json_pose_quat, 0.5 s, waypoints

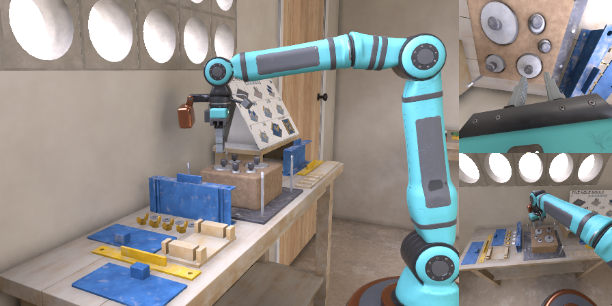R 682 129 163, 0 1 -100, -21 98 1, 34. Camera 304 1252 385, 29 -94 -20, -96 -30 -1
{"arm": {"position": [0.682, 0.129, 0.163], "rotation": [0.000, -0.106, 0.994, 0.003], "gripper": 0.034}}

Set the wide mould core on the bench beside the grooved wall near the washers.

{"arm": {"position": [0.677, 0.111, 0.119], "rotation": [0.003, -0.119, 0.993, 0.000]}}
